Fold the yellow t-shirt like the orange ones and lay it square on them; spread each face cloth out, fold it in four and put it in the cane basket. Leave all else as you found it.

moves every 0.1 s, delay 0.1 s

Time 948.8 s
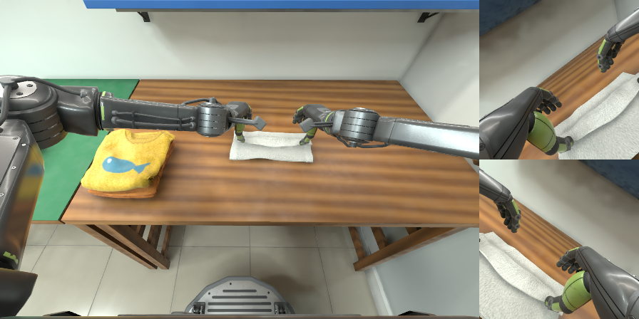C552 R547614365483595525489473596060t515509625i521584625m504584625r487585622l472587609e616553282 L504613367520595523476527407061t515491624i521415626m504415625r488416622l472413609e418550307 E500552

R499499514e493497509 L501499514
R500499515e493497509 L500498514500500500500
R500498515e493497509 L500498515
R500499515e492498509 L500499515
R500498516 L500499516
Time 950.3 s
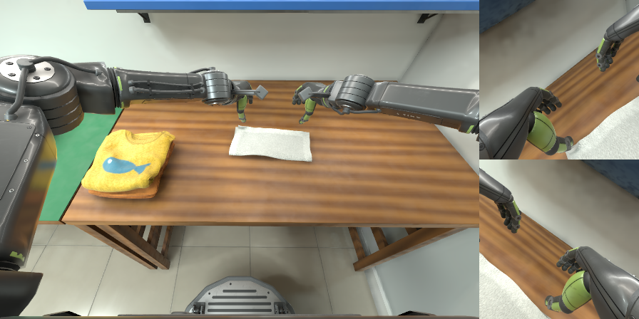C552 R548607380483596523488475596060t515509625i521584625m504584625r487585622l472587609e608546290 L505607383519596519475524406061t515491624i521415626m504415625r488416622l472413609e427544309 E500552

hold
hold
R499498496499503500500t500504500i500495500m500495500r500495500l500496500 L496498495500499500500
R499497493497507499500 L492497491500498500500
R499496490497511499500t500504500i500495500m500495500r500495500l500496500 L487495486500497501500
R499496487496513498500t500504500i500496500m500496500r500496500l500496500 L484494483499497501500
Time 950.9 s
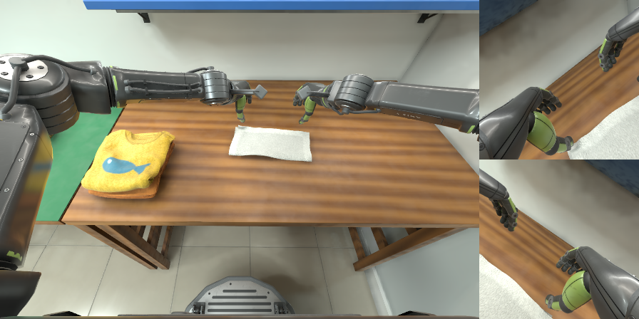C552 R548607379485597521493478597053t515512625i521581625m504581625r487581622l473584610e608546290 L503606381519596519476524406061t515491624i521415626m504415625r488416622l472413609e425544309 E500552

R501497486496515498500t500504500l500496500 L483493482499497501500e485491494
R501496487496515499500i500498500m500499500r500498500e494493504 L483492482499497502500e485489493
R500497488496515500500t501516497i500492499m500496499 L482492482499498502500e485491493
R500497489496515499500t500505499i500497500m500498500 L482491483499498501500e483492492
R500499489497515499500t499498500i500501500m500500501 L481493483499499501500e483492491
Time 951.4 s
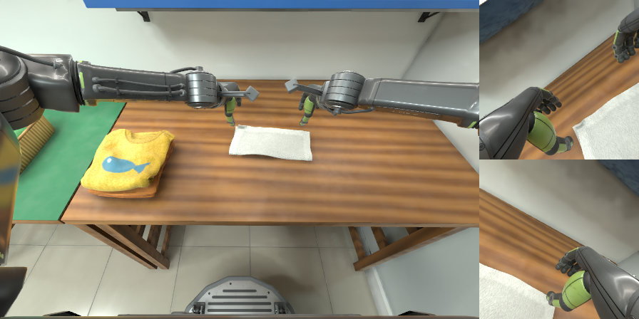C552 R549605372492598517519484597041t516520624i521575625m504576625r487577622l473579609e606543292 L495602372515597519481522404061t515491624i521415626m504415625r488416622l472413609e416538305 E500552

R500499489497515500500t499492501 L481492484499500501500
R500499490497515501500m500501500 L482491484499500501500
R501499490498516500500 L482490484499500501500
R501500490498516500500 L482489484499501501500
R501500490497515501500 L481489484499501501500
